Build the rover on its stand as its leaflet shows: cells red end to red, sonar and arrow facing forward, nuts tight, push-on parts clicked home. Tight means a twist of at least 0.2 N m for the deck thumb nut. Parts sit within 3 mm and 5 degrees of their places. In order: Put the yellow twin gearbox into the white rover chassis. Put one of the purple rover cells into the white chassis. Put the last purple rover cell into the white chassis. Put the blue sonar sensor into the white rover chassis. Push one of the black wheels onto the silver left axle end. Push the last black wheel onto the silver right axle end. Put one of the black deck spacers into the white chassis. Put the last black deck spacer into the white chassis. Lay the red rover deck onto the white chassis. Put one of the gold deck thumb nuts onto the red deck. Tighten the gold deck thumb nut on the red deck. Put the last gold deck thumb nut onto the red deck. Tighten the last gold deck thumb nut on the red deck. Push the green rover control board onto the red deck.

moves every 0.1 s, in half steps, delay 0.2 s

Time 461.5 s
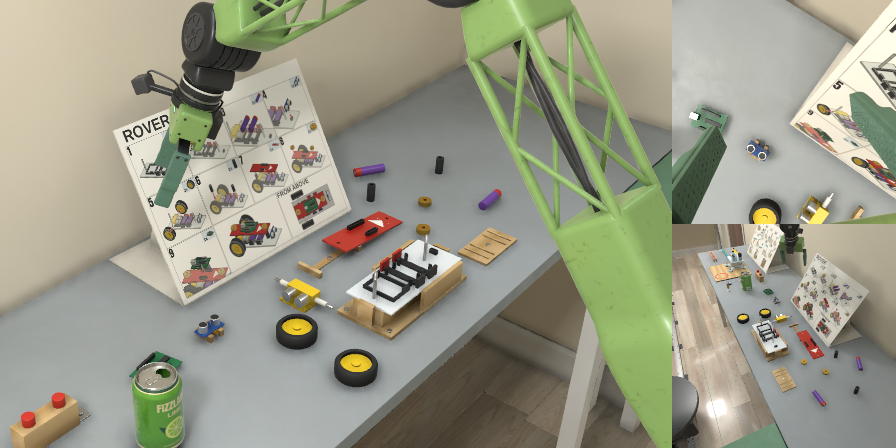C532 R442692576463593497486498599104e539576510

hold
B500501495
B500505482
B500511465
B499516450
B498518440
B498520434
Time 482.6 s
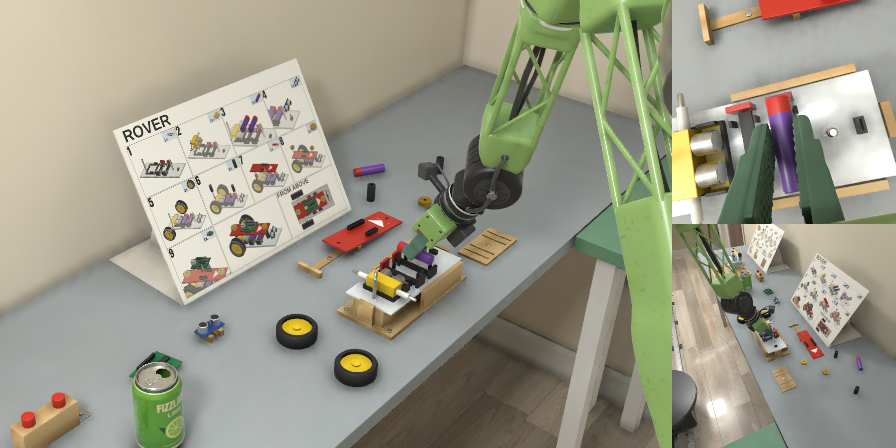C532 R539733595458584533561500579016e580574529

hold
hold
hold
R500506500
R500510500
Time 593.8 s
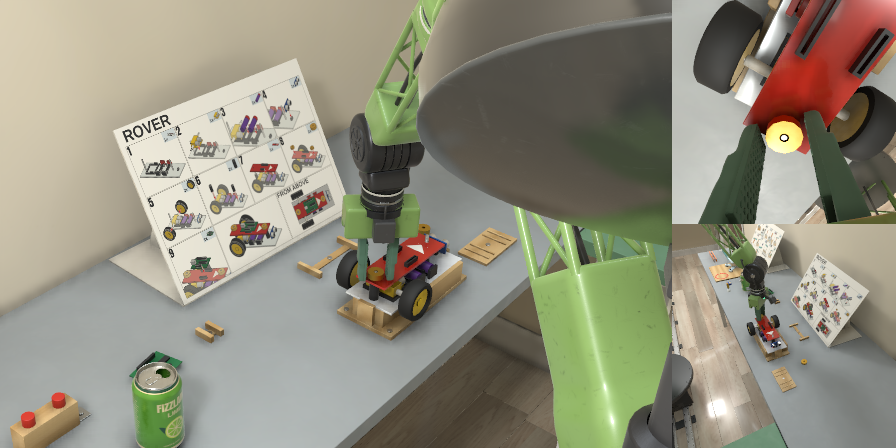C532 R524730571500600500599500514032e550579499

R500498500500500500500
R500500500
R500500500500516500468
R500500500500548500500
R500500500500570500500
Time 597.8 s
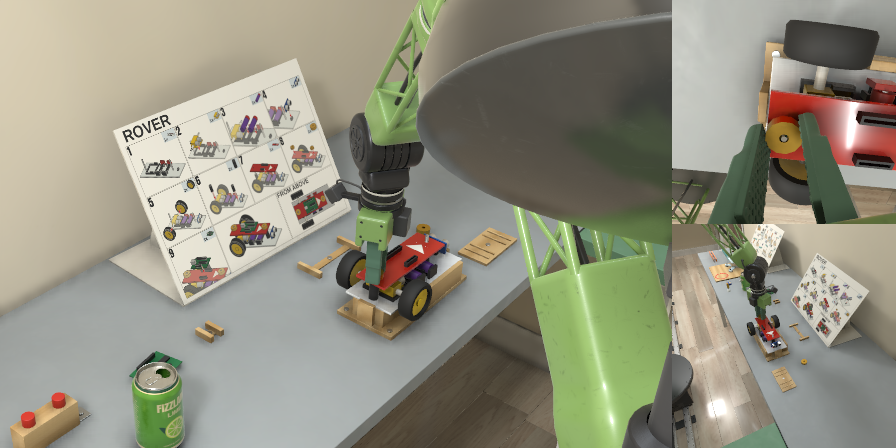C532 R524730571500600500536500593024e550580500

R500498500500580500500
R500498500500564500500
R500498500500532500500
hold
hold
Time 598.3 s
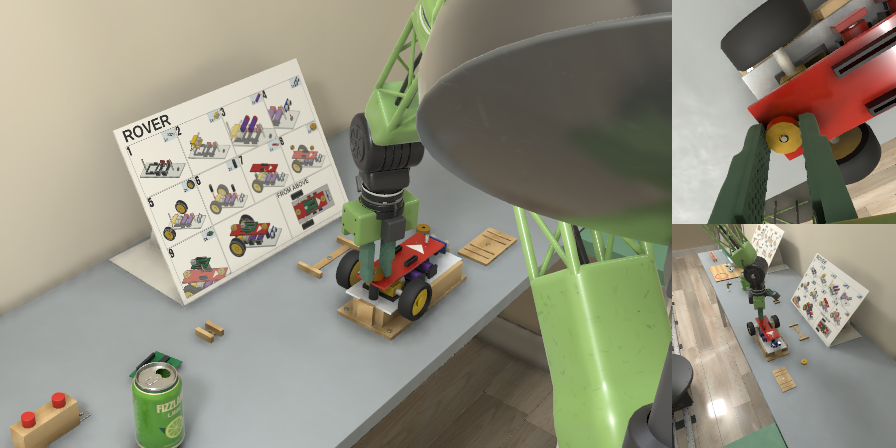C532 R524730571500600500586500552024e550579500

hold
hold
R501498498
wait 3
R500496500500466500510
R500496500500432500508
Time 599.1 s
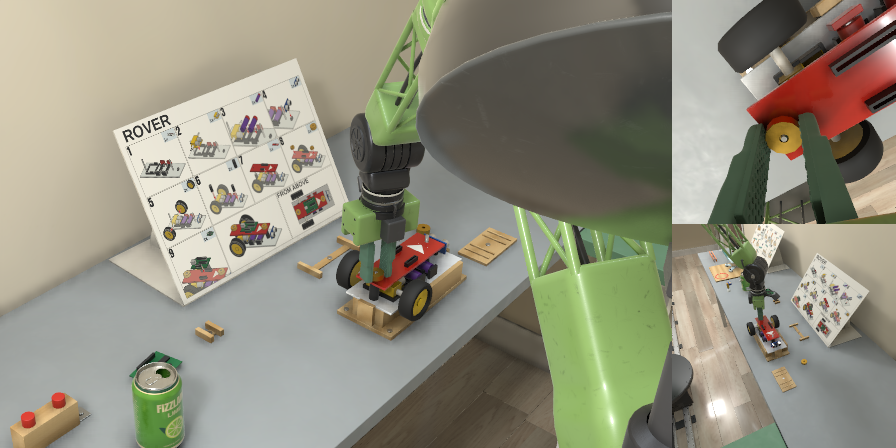C532 R524730571500600500586500551024e550579499

R500498500500420500500
R500502500500418500500
R500502500500418500500
R500500500500418500500
R500500500500418500500
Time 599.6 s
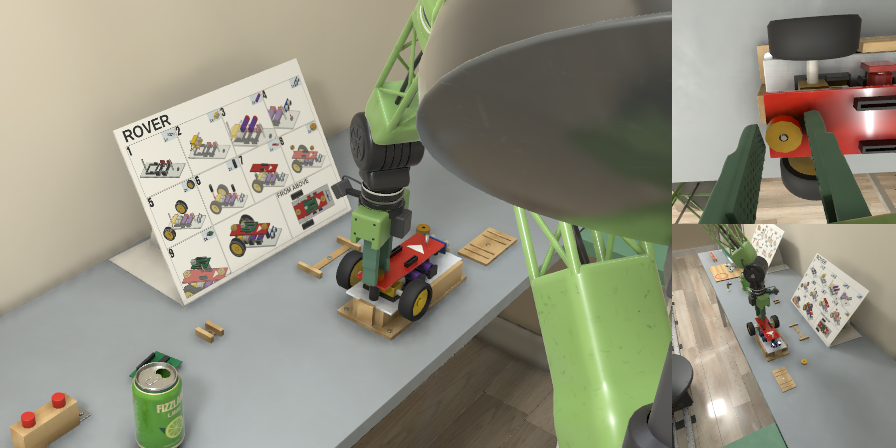C532 R524730571500600500539500592032e550579499

R501500498500418500500
R500500500500418500500
R500500500500418500500
R500500500500418500500
R500500500500418500500
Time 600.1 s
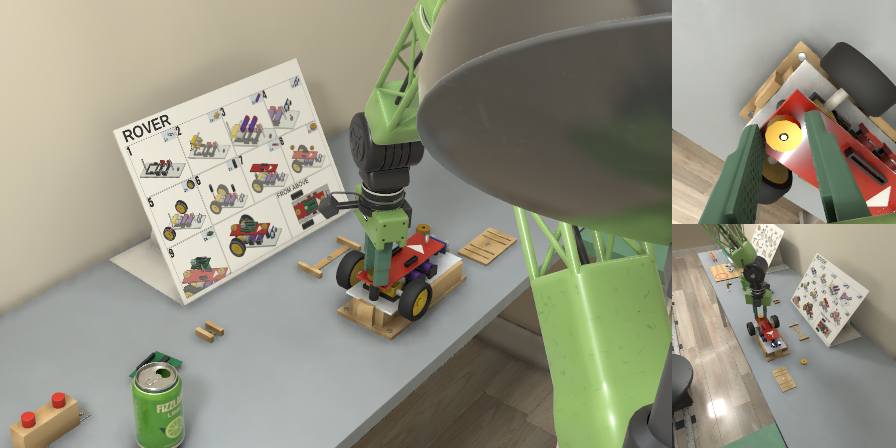C532 R524730571500600500463500593032e550579499

R500500500500418500500
R500500500500418500500
R500500500500418500500
R500500500500418500500
R500500500500418500500
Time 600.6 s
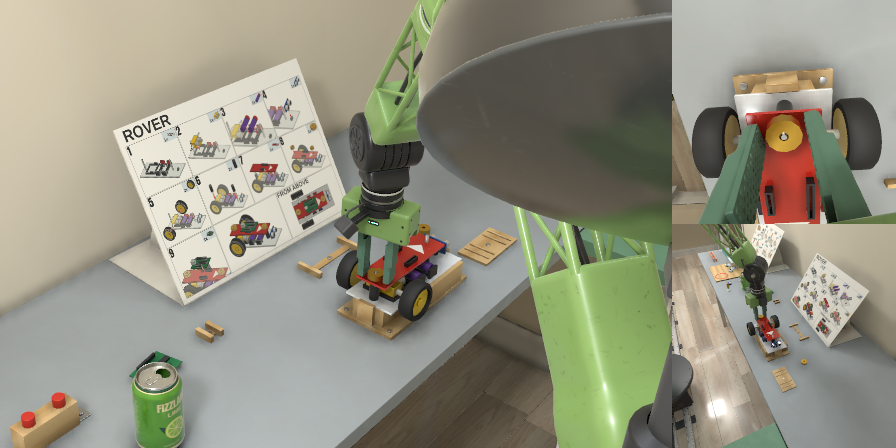C532 R524730571500600500408500540032e550579499

R500500500500418500500
R500500500500420500500
R500500500500420500500
R500500500500418500500
R500500500500418500500
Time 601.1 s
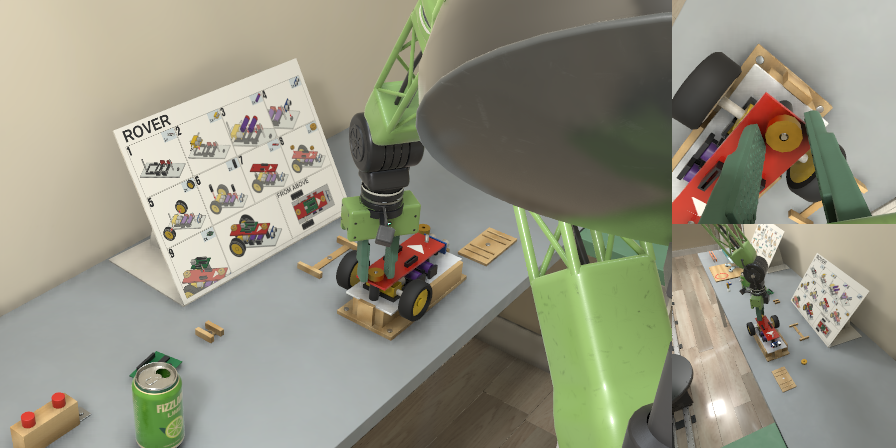C532 R524730571500600500407500464032e550579499

R500500500500418500500
R500500500500418500500
R500500500500418500500
R500500500500418500500
R500500500500418500500
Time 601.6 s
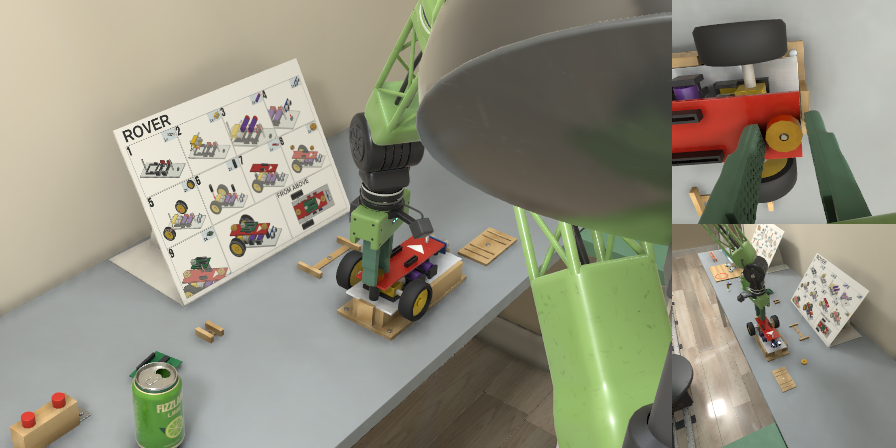C532 R524730571500600500459500409032e550579499

R500500500500418500500
R500500500500418500500
R500500500500418500500
R500500500500418500500
R500500500500418500500
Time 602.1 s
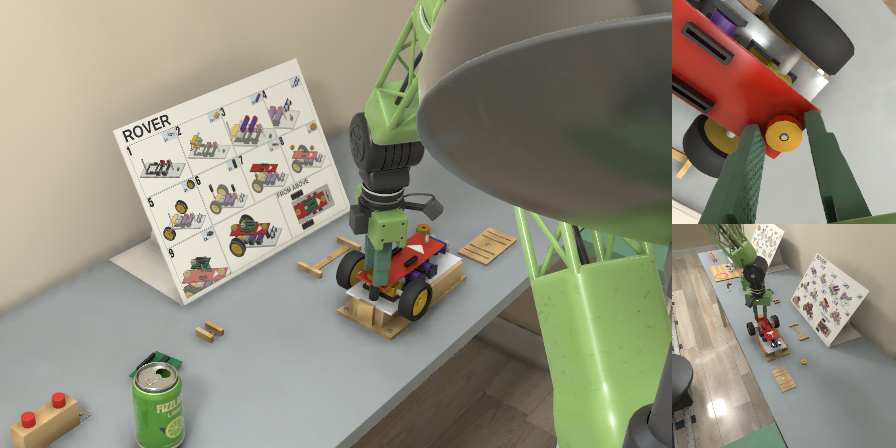C532 R524730571500600500535500406032e550579499

R500500500500438500500
R500500500500470500500
hold
hold
hold
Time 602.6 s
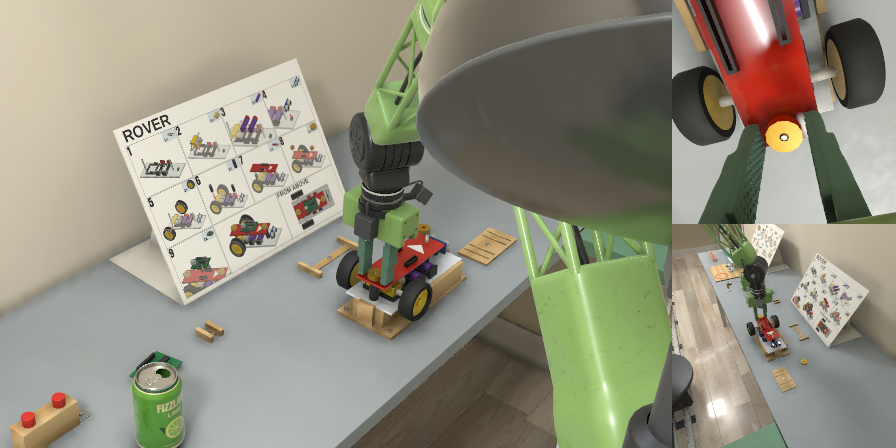C532 R524730571500600500577500437032e550579499

hold
hold
R500502500
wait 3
R500500500502534501468
R500500500500568500500
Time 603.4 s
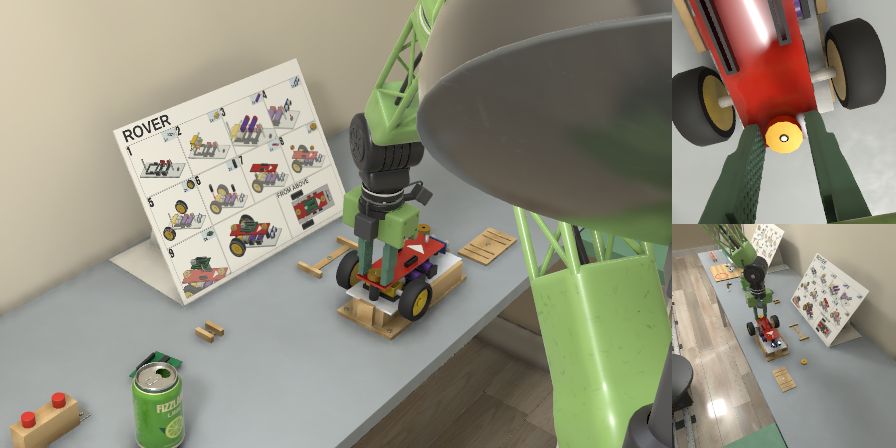C532 R524730571500600500577500436032e550579499

R500500500500580500500
R500500500500582500500
R500500500500582500500
R500500500500580500500
R500500500500580500500
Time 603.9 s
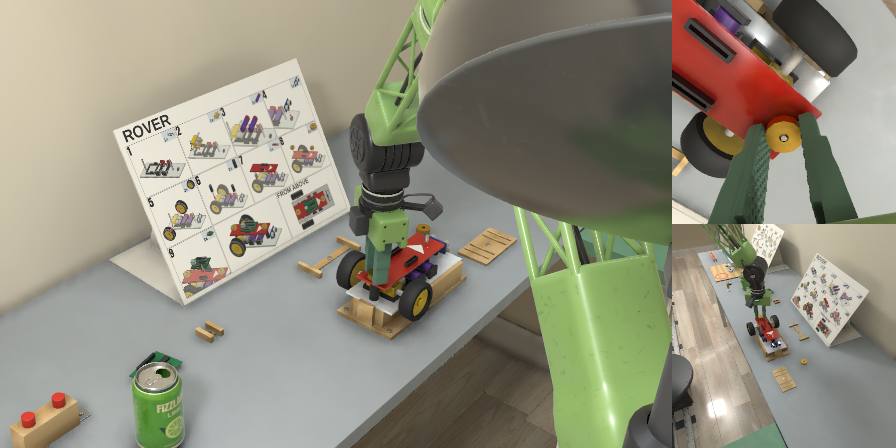C532 R524730571500600500524500403024e550579499

R500500500500582500500
R500500500500582500500
R500500500500580500500
R500500500500580500500
R500500500500582500500
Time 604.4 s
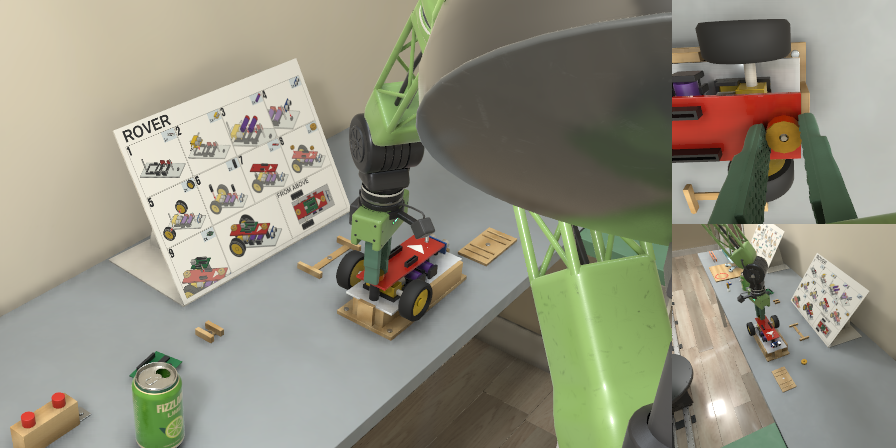C532 R524730571500600500450500414024e550579499

R500498500500582500500
R500498500500582500500
R500498500500580500500
R500498500500580500500
R500498500500582500500
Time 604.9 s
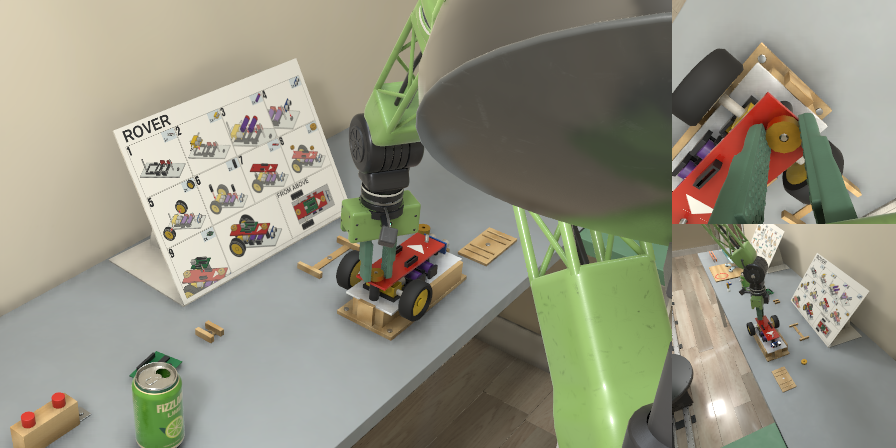C532 R524730571500600500404500473024e550579499

R500498500500582500500
R500498500500582500500
R500498500500582500500
R501498498500582500500
R501498498500582500500
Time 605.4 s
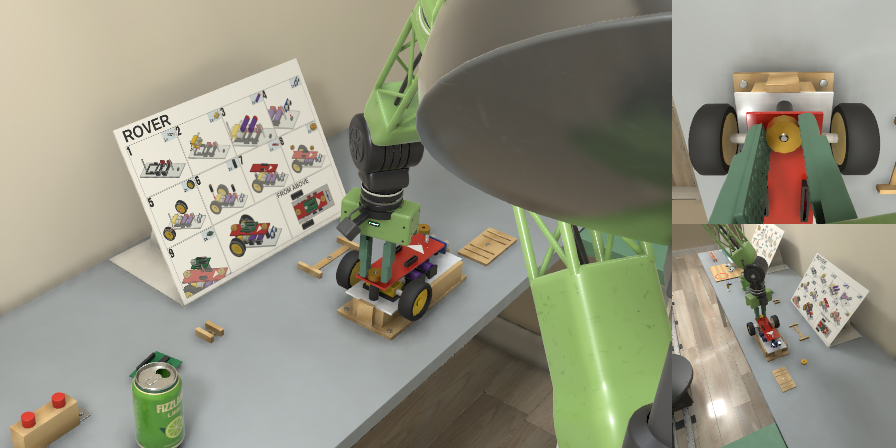C532 R524730571500600500412500547024e549579499

R501498498500566500500
R500500500500534500500
hold
hold
R500500500500528500500
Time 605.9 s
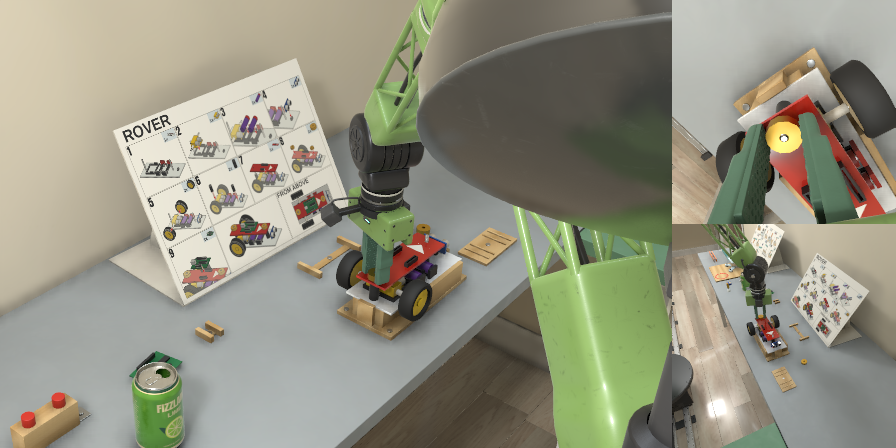C532 R524730571500600500447500585024e550579499

R500500500500558500500
R500500500500570500500
R501500498500570500500
R501500498500572500500
R501500498500566500500
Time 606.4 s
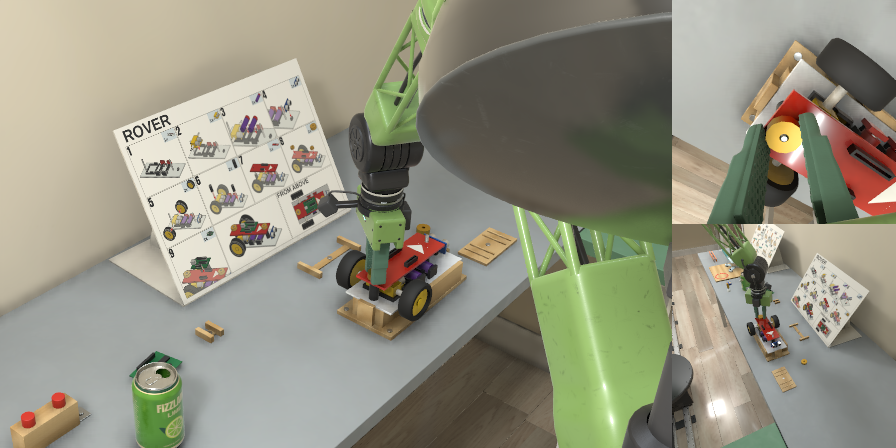C532 R524730571500600500485500599025e549579499

R500500500500540500500
R500500500500516500500
hold
hold
R500500500500502500514
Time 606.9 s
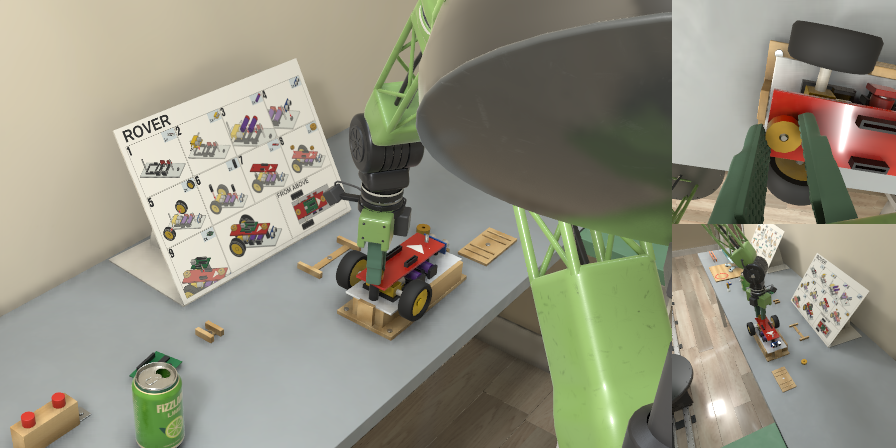C532 R524730571500600500522500598024e550579499

hold
hold
hold
R500496500
R500484500
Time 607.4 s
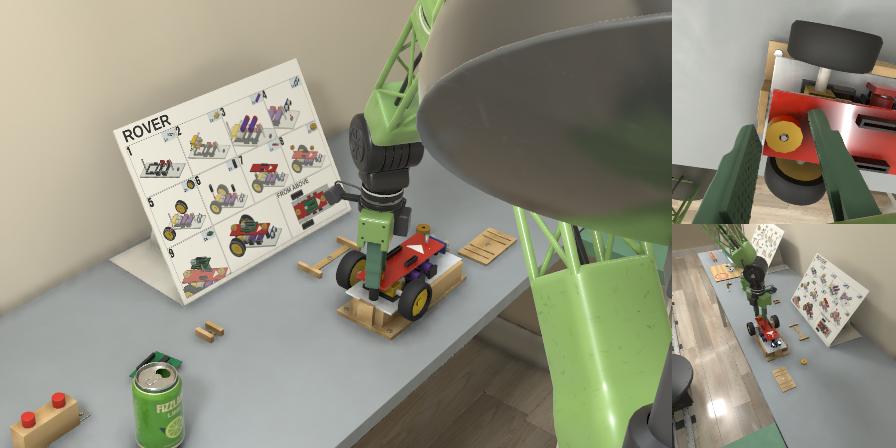C532 R524730571500600500523500597038e550579499

R503468504500496500500
R509456522500480500500
R517454546500460500500
R528470574500442500500
R538490595500432500500
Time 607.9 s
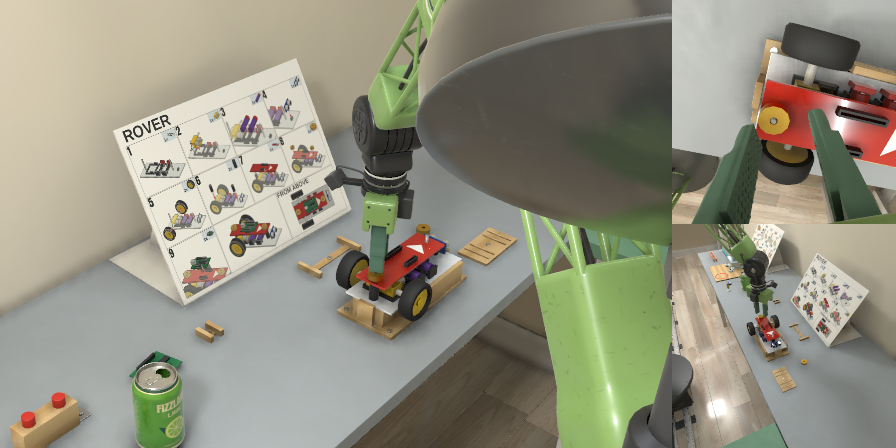C532 R526723574500600500512500599038e551577497

R541506607500430500500
R542514610500430500500
R542522610500430500500
R544528611500430500500
R542534610503432499500
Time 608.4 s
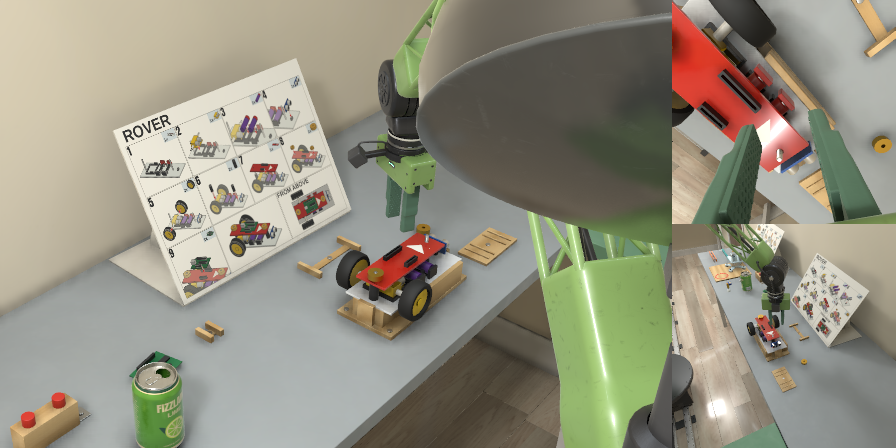C532 R536722601500600499451500587038e557587510

R541540607503432499500
R536546598502434501500
R534552588500438500500
R525554568503448499500
R517554546503460499500
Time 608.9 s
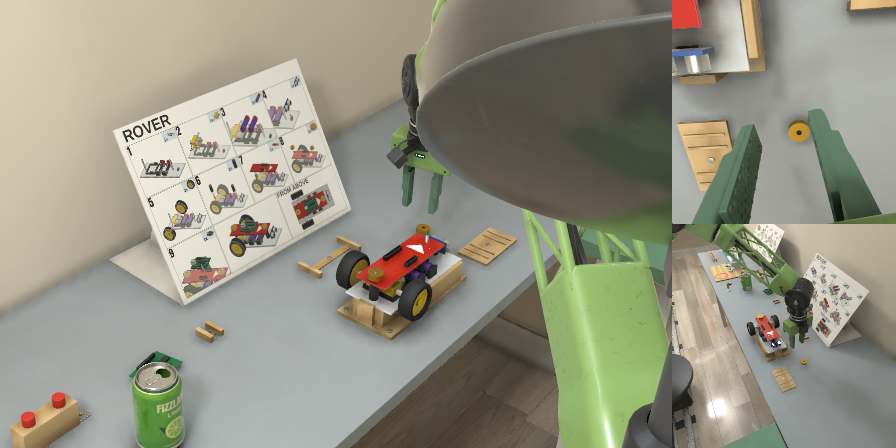C532 R547732629500600499409500541038e563607530

R509542522502476501500
R503534508
R499516502
hold
hold
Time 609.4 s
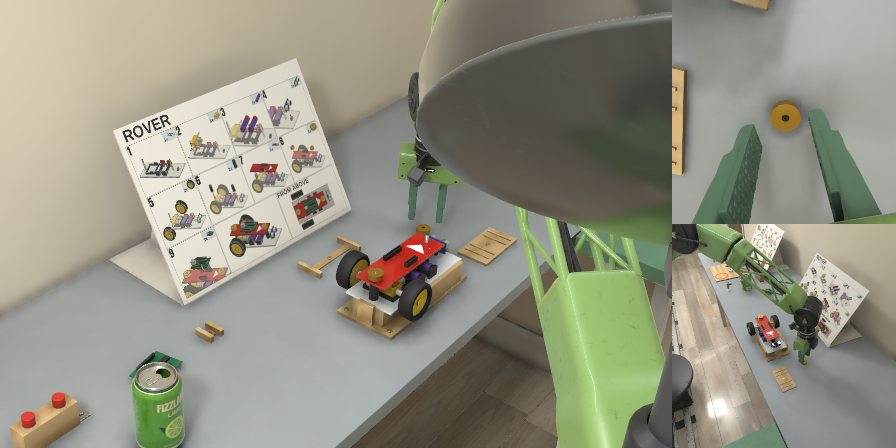C532 R550744638500600500401500516038e565621540

hold
R498508499
R498514499
R500522500
R500526500
R500522500501502498500
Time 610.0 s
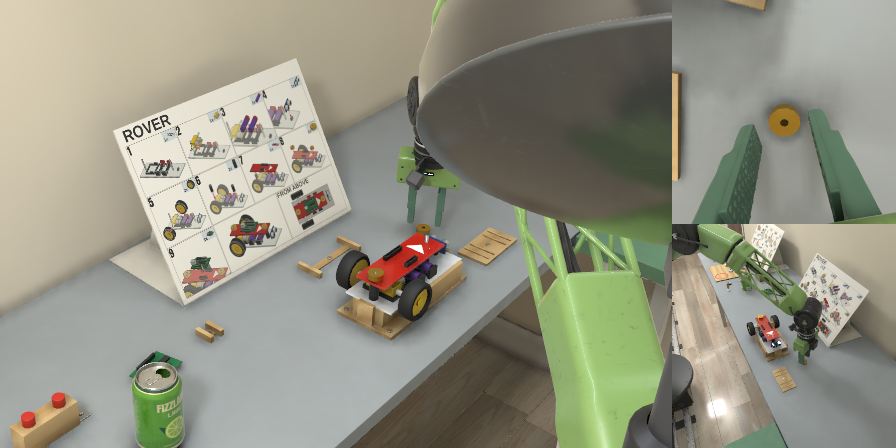C532 R550746638500600500401500516038e565622540

R500514500
R500506500500500500500
R500504500
hold
hold
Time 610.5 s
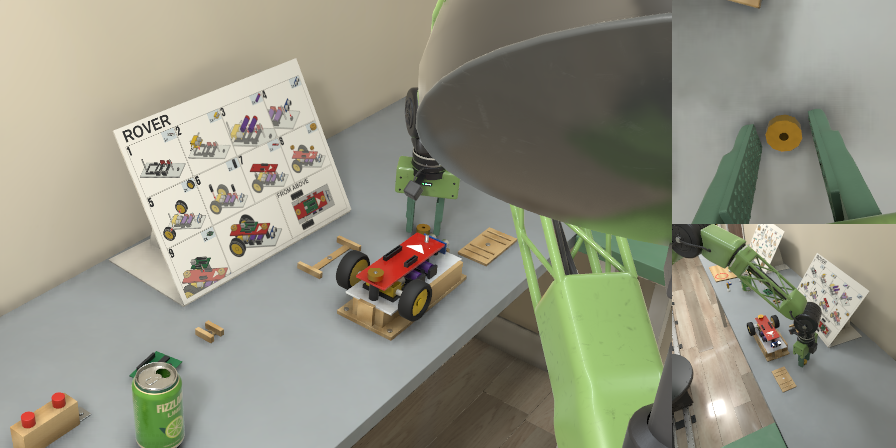C532 R550750638500600500401500517038e564624541

R500500500500500500462
hold
hold
hold
hold
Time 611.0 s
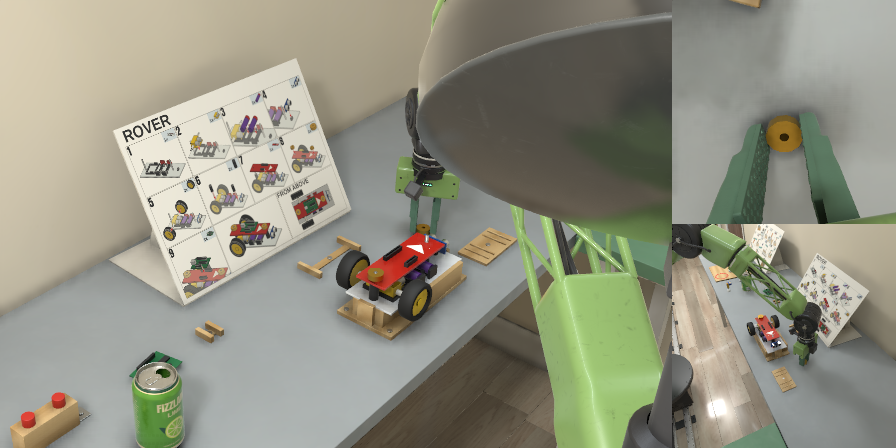C532 R550750638500600500401500517025e564624541

hold
R500492500500498500500
R501480498500496500500
R500470496502482501500
R498468490502462501500
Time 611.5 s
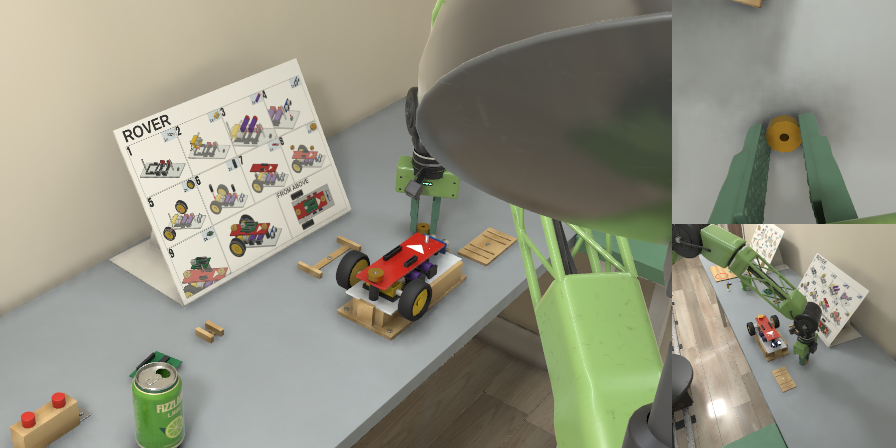C532 R550749638500600500401500516024e564624541

R497468483501444498500
R498470477501432498500
R498470472500428500500
R498470468500428500500
R496472467498428499500
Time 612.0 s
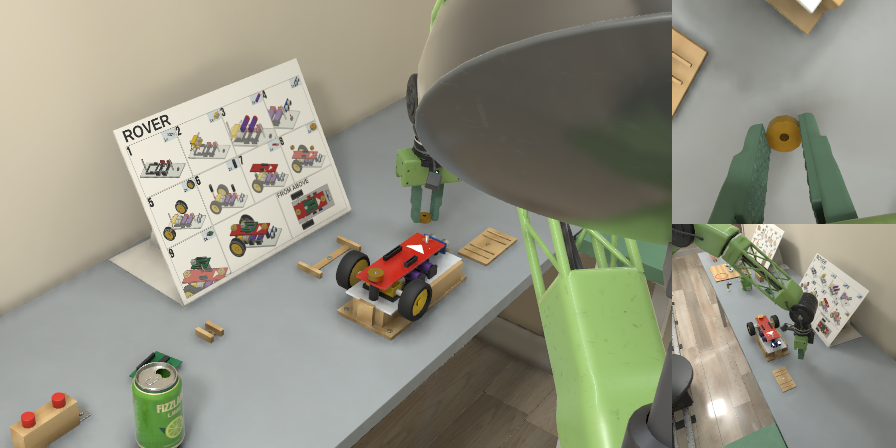C532 R549741633500600502405501470024e564617537

R497472465499426497500
R499476466499426497500
R497474465500428500500
R497474465500428500500
R497474465498426499500
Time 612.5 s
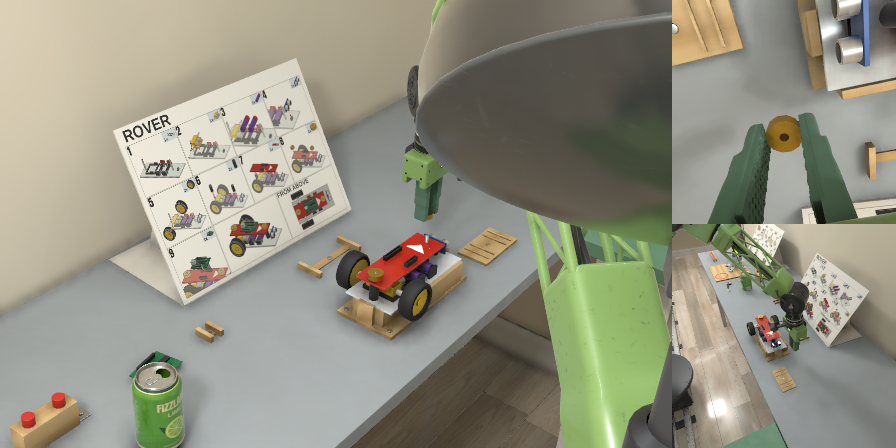C532 R549734624500600501446501416024e564606529

R497476465498426499500
R497478465498426499500
R496478462500428500500
R495480464500428500500
R497478465501426498500
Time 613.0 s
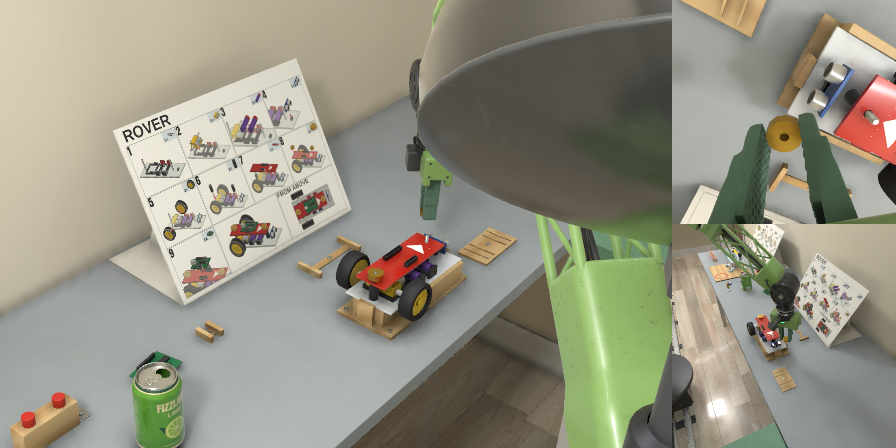C532 R548727614500600501513501401024e564597522

R496480467499426497500
R496482467498426499500
R498488468498428499500
R499490470500430500500
R498494472500432500500
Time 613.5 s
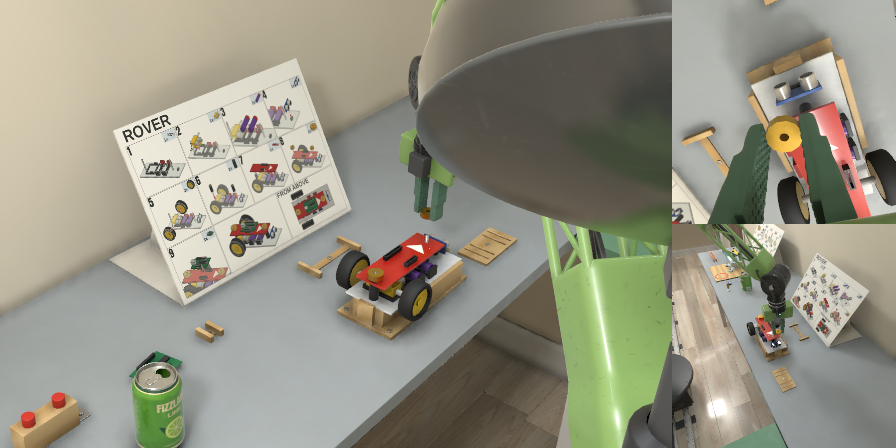C532 R547722605500600501574501433024e564590514

R500500478498438499500
R498508486498448499500
R499514493498466499500
R500522496500484500500
R501520498
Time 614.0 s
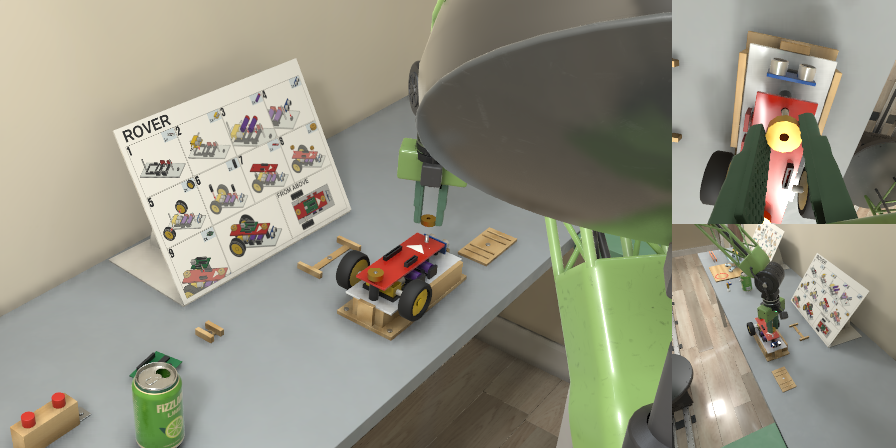C532 R546722599500600500598500482024e564586511

R500510500
hold
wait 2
R502502501
R502504501497502501500
R500506500
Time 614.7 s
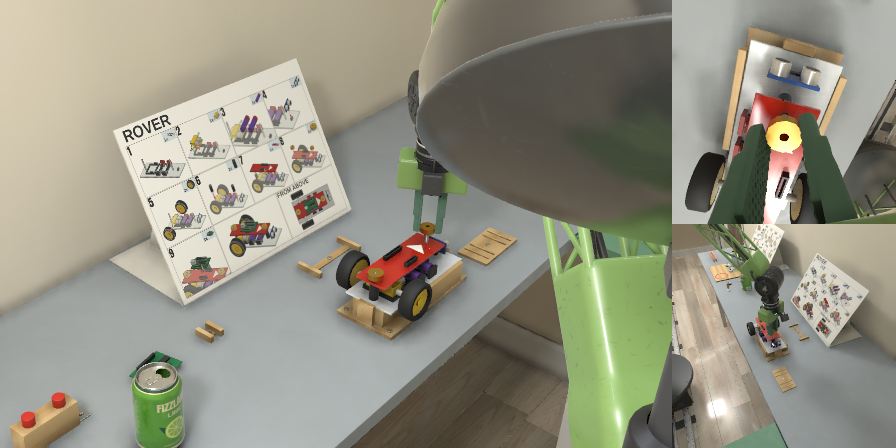C532 R546725599500600500599500486024e564587512

hold
R500504500
R500506500
R500506500
hold
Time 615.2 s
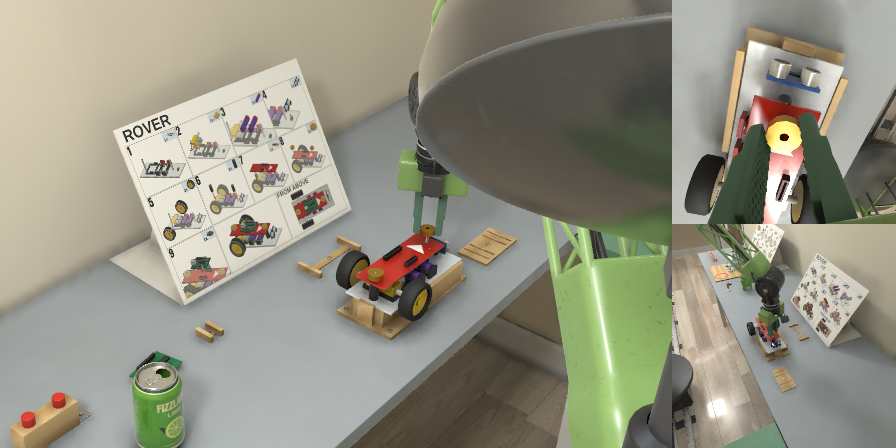C532 R547727599500600499599500485024e564588513

hold
R500504500
R500508500
R500508500
R500506500500506500500
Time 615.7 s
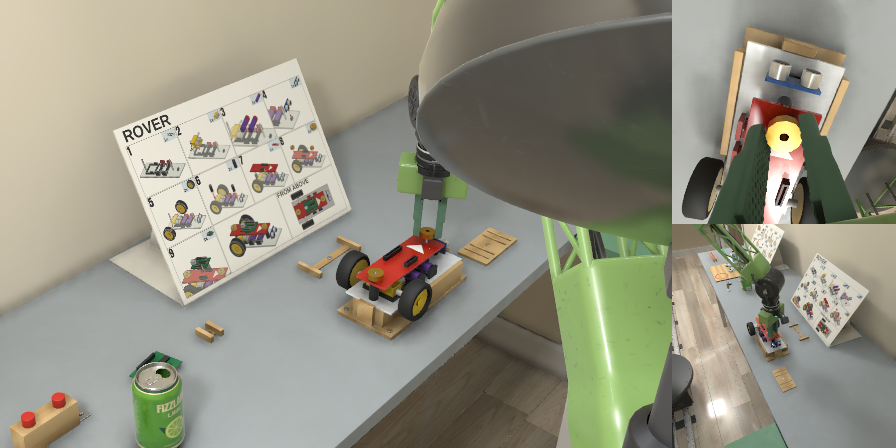C532 R547728599500600499599500485024e564589514

R500504500500534500500
R500502500500564500500
R500502500501578498500
R500502500501580498500
R500502500500580500500
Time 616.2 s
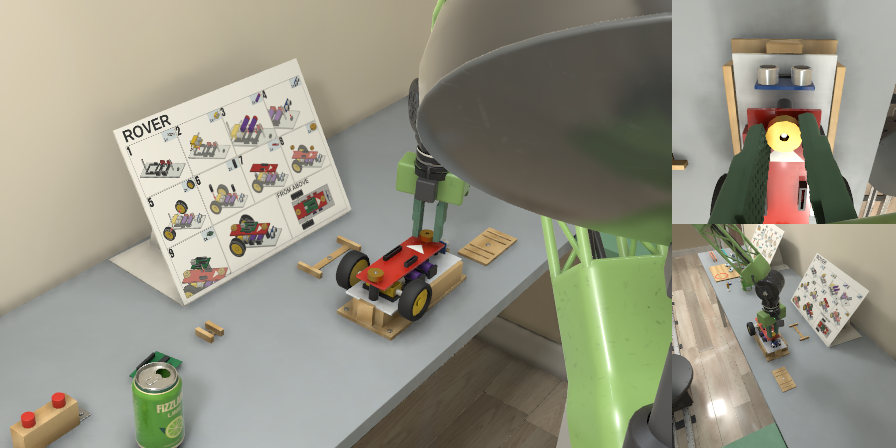C532 R547729599500600499589500454024e563589514

R500502500500580500500
R500502500500580500500
R500502500500580500500
R500502500500580500500
R500502500498580499500
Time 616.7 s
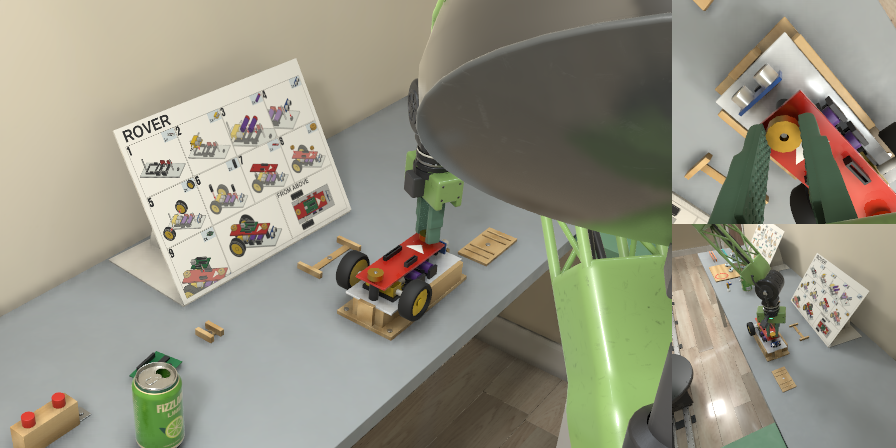C532 R547729599500600500533500406024e563589514

R500502500498580499500
R500500500500580500500
R500500500500580500500
R500500500500580500500
R500500500500580500500
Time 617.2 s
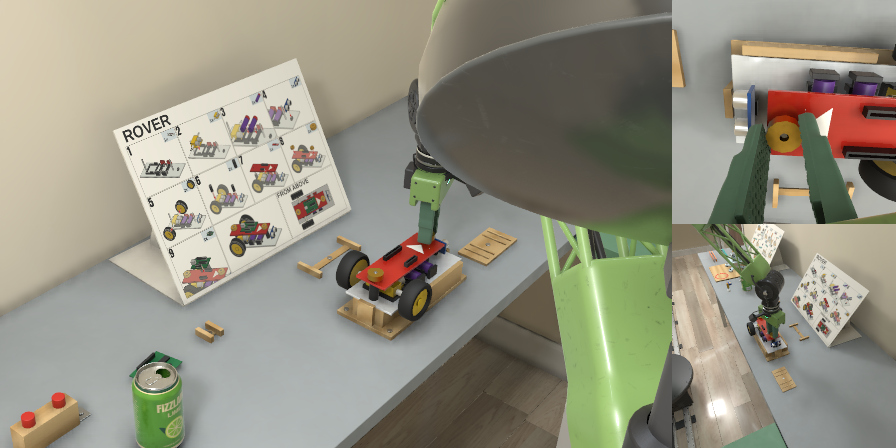C532 R547729599500600500459500409024e563589514

R500500500500580500500
R500500500500580500500
R500500500498580499500
R500500500498580499500
R500500500500580500500
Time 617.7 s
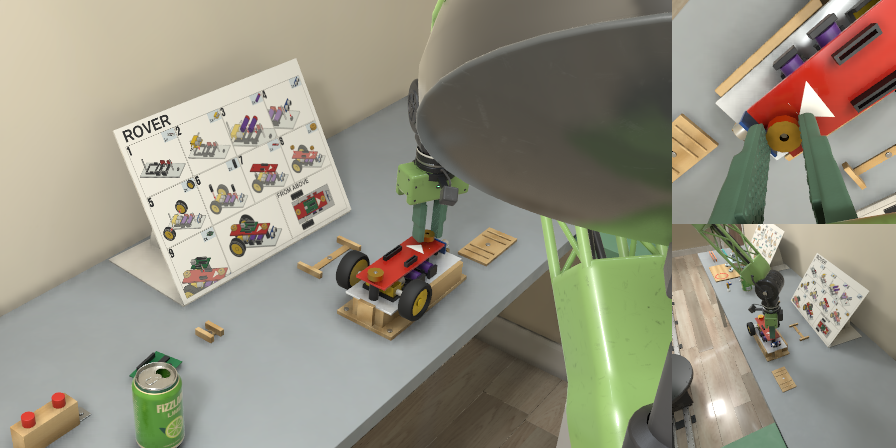C532 R547729599500600500407500462024e563589514

R500500500500580500500
R502500501500580500500
R501500503501580498500
R500500500501580498500
R500500500500580500500
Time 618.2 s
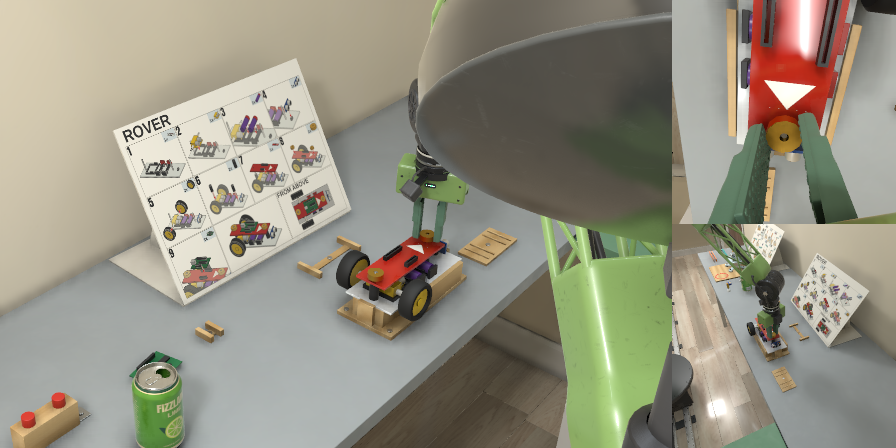C532 R547729599500600499407500536024e563589514

R500500500500580500500
R500500500500580500500
R500500500500580500500
R500500500501580498500
R500500500501580498500
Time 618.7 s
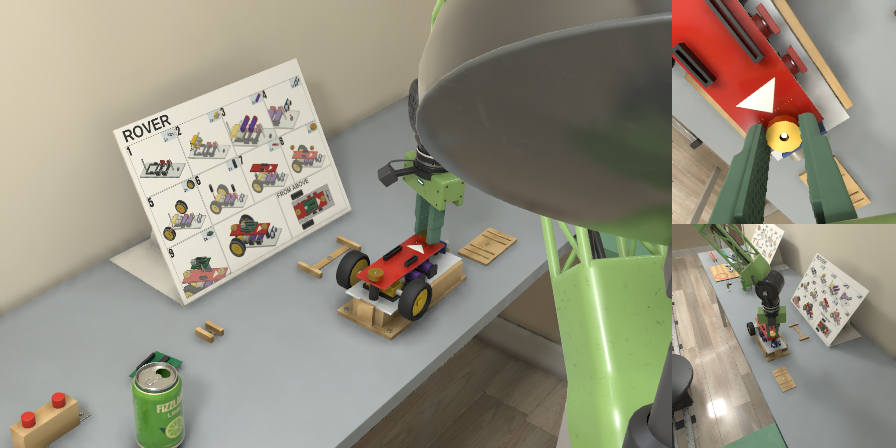C532 R546729599499600500458500591024e563589514

R500500500500580500500
R500500500500580500500
R500500500500580500500
R500500500500580500500
R501500498500580500500
